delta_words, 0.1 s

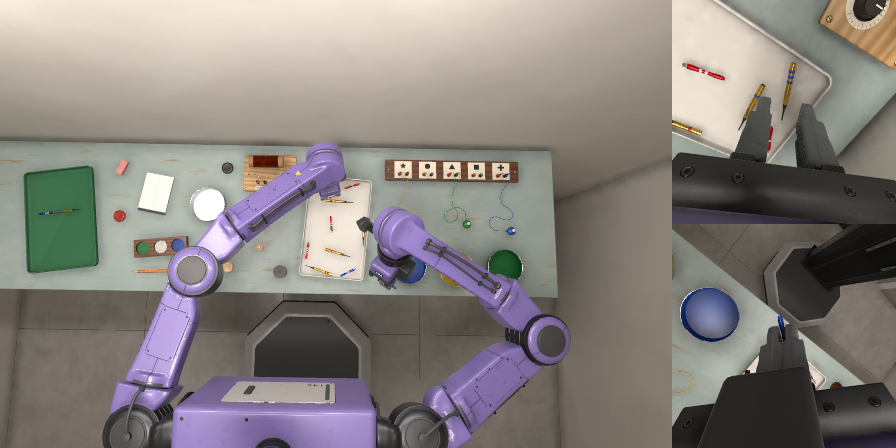R 125 990 -3, 1 90 -44, -63 -34 -70, 5. L -15 1108 237, 0 100 0, -27 0 96, 28. Base. Camera 1169, 1 99 13, 100 -1 0

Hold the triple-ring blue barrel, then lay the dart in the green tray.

R right 0 close 5 L down 6 away 2 tipaway 0 close 13 B500500500
